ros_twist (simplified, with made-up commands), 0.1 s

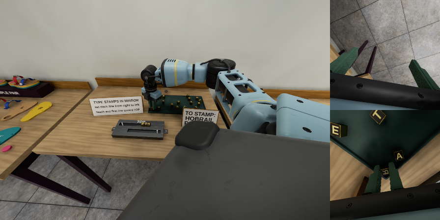R 542 -432 30, 1 0 -100, -100 2 -1, 17. L 418 285 313, 0 0 -100, 0 100 0, 110. Base. Head -52 41. Camera 164 -66 461, 46 -59 -66, -79 -61 0

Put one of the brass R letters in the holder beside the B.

right_twist: {linear: {x: 0.000, y: 0.000, z: 0.060}, angular: {x: 0.00, y: 0.00, z: 0.00}}
right_gripper: {position: 0.000}
left_twist: {linear: {x: 0.000, y: 0.000, z: 0.000}, angular: {x: 0.00, y: 0.00, z: 0.00}}
left_gripper: {position: 0.110}
cmd_vel: {linear: {x: 0.000, y: 0.000}, angular: {z: 0.00}}
head: {pan: 0.00, tilt: 0.00}
